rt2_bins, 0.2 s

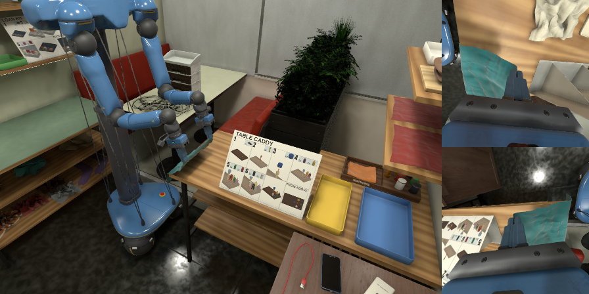R 571 -189 147, 35 -1 -94, -94 2 -35, 2. L 577 55 147, 34 -1 -94, 94 -2 34, 2. Base. Camera 1181 -1024 915, -37 74 -56, 89 46 2

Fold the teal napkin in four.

0 144 128 112 129 129 127 255 144 127 112 128 128 128 255 128 128 128
